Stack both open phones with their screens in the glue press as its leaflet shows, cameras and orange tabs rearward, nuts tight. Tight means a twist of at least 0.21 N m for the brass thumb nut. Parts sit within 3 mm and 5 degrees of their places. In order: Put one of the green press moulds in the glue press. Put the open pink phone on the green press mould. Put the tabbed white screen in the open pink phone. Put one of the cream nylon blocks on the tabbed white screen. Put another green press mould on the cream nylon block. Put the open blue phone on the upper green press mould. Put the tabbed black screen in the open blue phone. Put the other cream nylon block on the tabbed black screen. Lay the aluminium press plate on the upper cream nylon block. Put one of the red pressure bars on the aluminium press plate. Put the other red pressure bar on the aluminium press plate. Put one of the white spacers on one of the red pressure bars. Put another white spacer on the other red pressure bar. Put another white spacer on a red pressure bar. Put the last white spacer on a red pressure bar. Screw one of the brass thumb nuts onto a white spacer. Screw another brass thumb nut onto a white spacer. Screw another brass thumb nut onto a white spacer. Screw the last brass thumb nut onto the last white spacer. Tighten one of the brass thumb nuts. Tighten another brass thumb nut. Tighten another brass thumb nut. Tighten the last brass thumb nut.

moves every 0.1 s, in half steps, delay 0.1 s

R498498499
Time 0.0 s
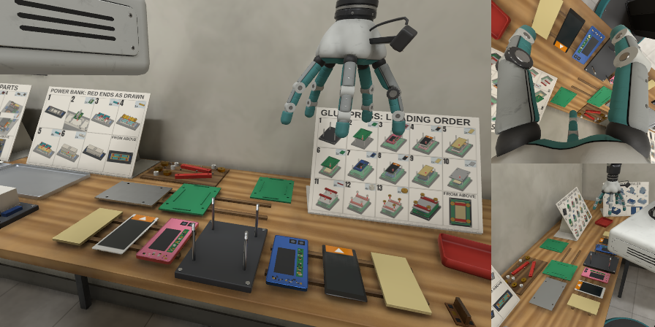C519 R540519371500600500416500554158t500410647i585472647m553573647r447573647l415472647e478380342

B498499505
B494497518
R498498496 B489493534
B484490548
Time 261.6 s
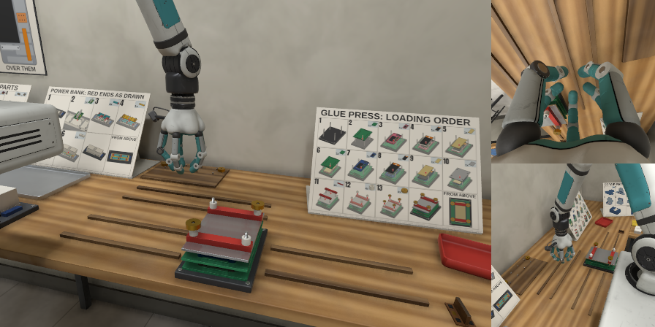C519 R461562428500600499597500526037t500473646i525492647m515521647r484521646l475492646e427415379

R478512575502394501500
R478512575502396501500
R478510575502396501500
R478510575502394501500
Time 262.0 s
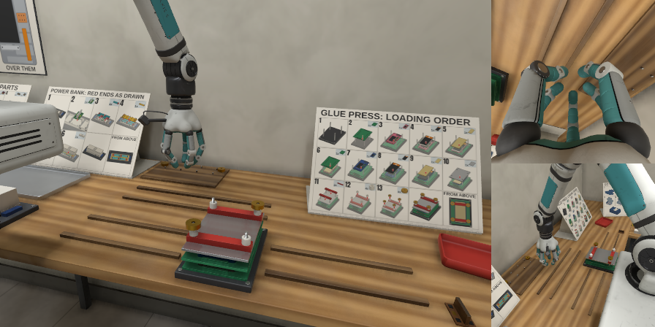C519 R456565445500600499548501588037t500473646i525492647m515521647r484521646l475492646e426421389

R480510577503394499500
R479512574503396499500
R476512574500396500500
R475512573500404500500
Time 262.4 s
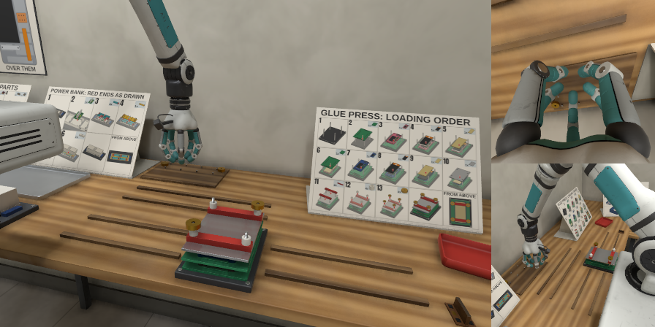C519 R452568462500600500469500595037t500473646i525492647m515521647r484521646l475492646e424428399

R470516573502430501500
R466518568502460501500
R463520562503482499500
R464520556
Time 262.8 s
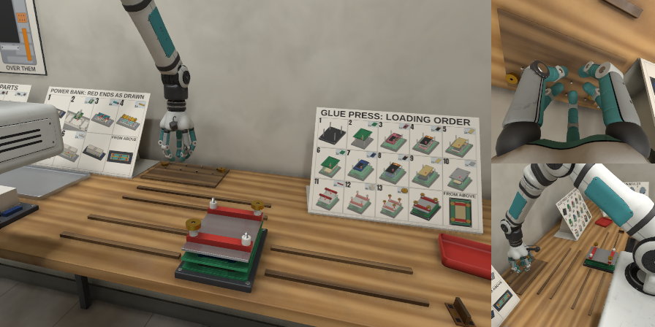C519 R445572479500600499430500571037t500473646i525492647m515521647r484521646l475492646e421437408

R464518548
R466516545
R470516538
R477512526
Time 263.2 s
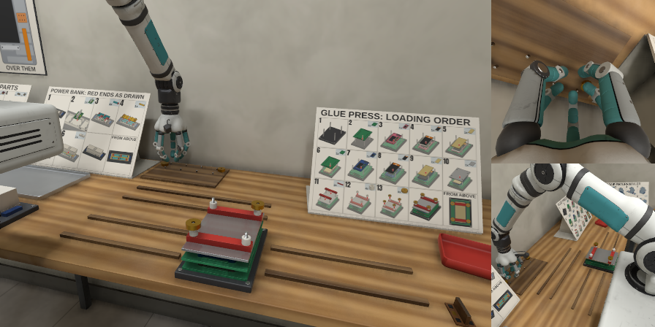C519 R437576490500600500429500571037t500473646i525492647m515521647r484521646l475492646e417445415

R490504513
hold
hold
hold
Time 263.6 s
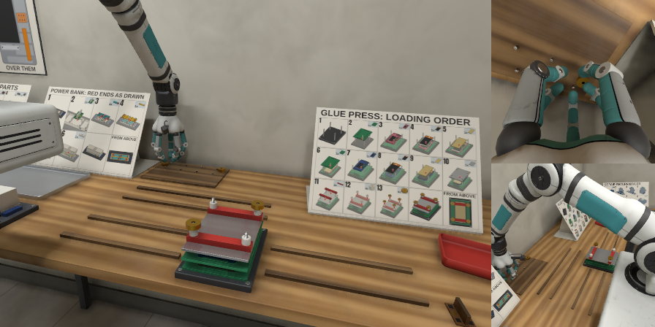C519 R434578493500600500429500571037t500473646i525492647m515521647r484521646l475492646e416449417

hold
hold
R502496497
hold
R502498497
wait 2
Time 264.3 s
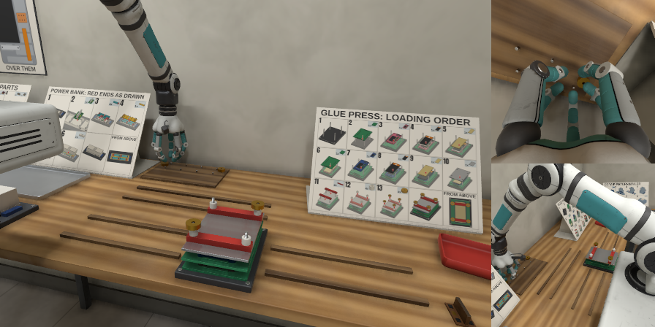C519 R435578492500600500429500571037t500473646i525492647m515521647r484521646l475492646e416448417

R493502503501500505500
R486506508502500508500
R483508509504500509500
R483506509506500510500
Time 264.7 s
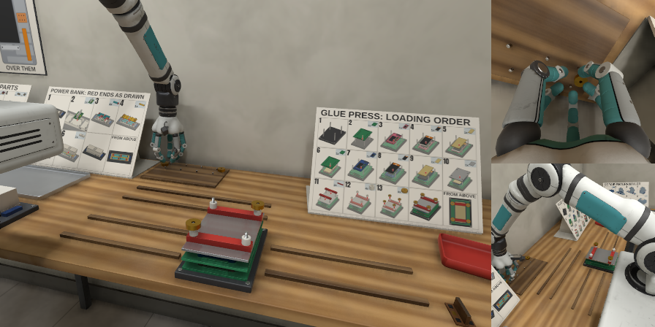C519 R432579494496600501430496571037t500473646i525492647m515521647r484521646l475492646e416449417

R486504508507500509500
R488506504505500508500
R493510500
R500512500
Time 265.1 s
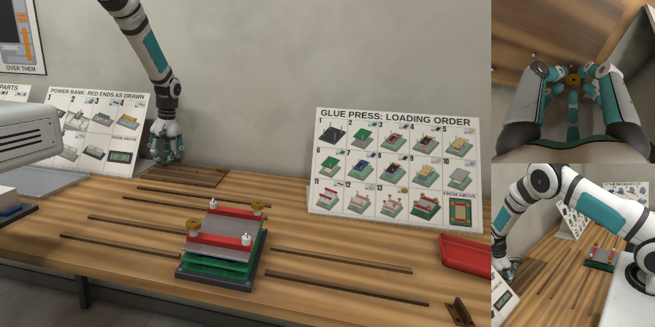C519 R429581496490599505430490571037t500473646i525492647m515521647r484521646l475492646e417451418

R501512498
R501512498
R501508498
hold
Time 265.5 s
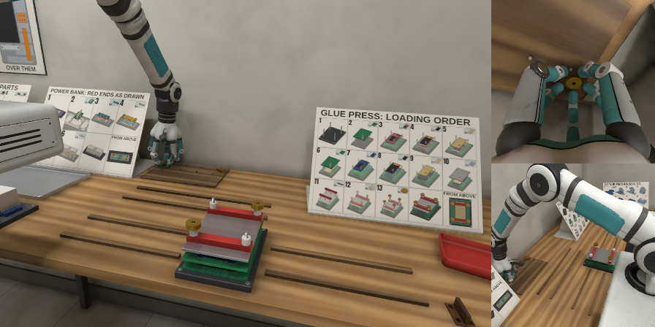C519 R429584496490599505430490571037t500473646i525492647m515521647r484521646l475492646e417453419

R502500497
R504500493499500497500
R506500490497500493500
R507500488495500492500
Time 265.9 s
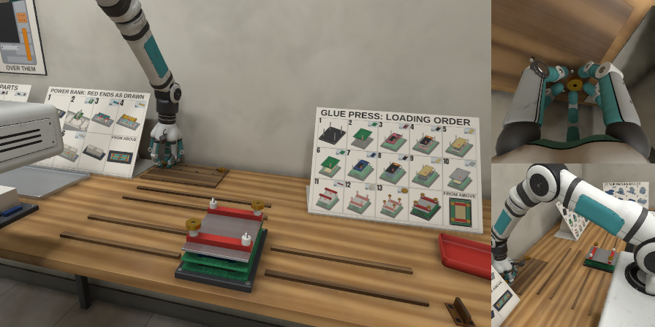C519 R430584495492600504430491571037t500474646i525492647m515521647r484521646l475492646e417453419

R509500485495500492500
R509500485496500491500
R507498488498500492500
R506500490497500493500
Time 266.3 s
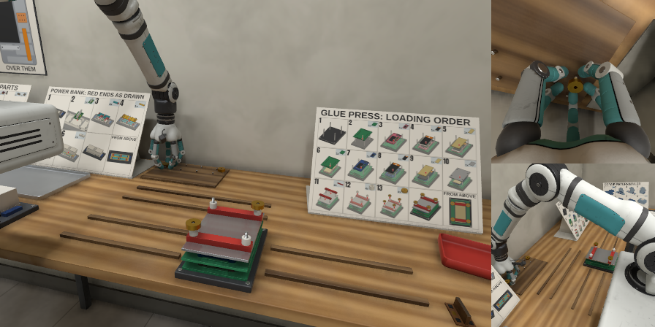C519 R431585493498600501430498571038t500474646i525492647m516522647r484522647l475492646e416452419

hold
hold
R502498497
Rt500503500i497501500r501500500l503501500
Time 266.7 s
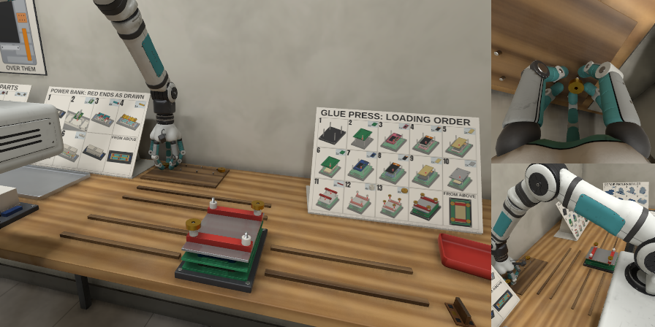C519 R432585492500600500430500571038t500474646i525492647m516522647r483522647l475492646e415452419

Rt500504500i495501500l504501500
Rt500505500l505501500
Rt500501500i499500500m499499500r501498500l501500500
Rt500507496i489504494m492489494r508489494l511503494
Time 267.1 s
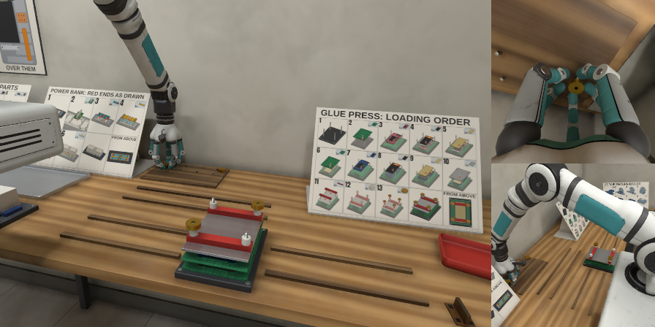C519 R432585492500600500430500571036t500478646i521493647m516522647r483523647l479493647e415452419

Rt500517489i475508483m483476483r518476483l525508483
Rt500526482i464512470m476467470r525467470l535512471
Rt500522484i465511469m476469469r525469469l533513470
Rt500519486i466513469m476470469l531515471
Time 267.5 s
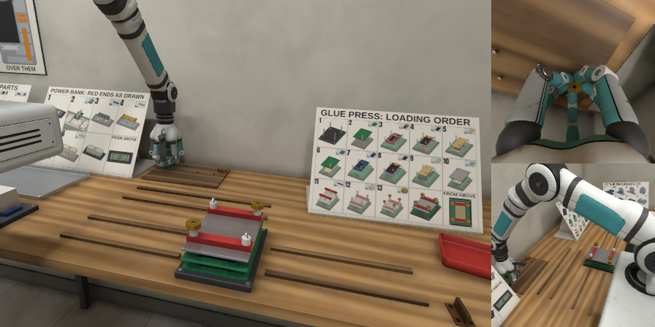C519 R432585492500600500430500571021t500487641i515493643m513516644r486516644l487493642e415452419

Rt500518487i469515470m475470468l530515472
R501494498i470516471
R501488498
R504482498
